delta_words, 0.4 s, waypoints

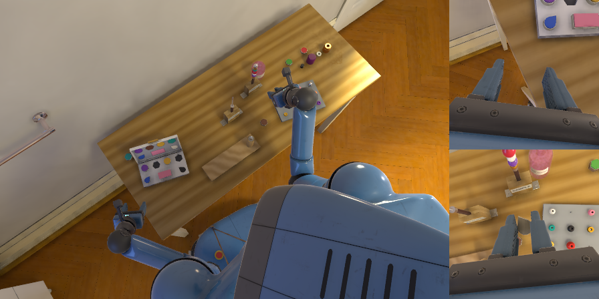R 200 1131 556, -30 82 49, 85 0 52, 22. L -334 1247 133, -4 82 57, 100 0 7, 60. Base. Camera 2089, 1 96 28, 100 -1 0

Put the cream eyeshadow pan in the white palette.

R left 1 tipaway 0 close 10 L left 1 near 1 tipaway 0 B474599453
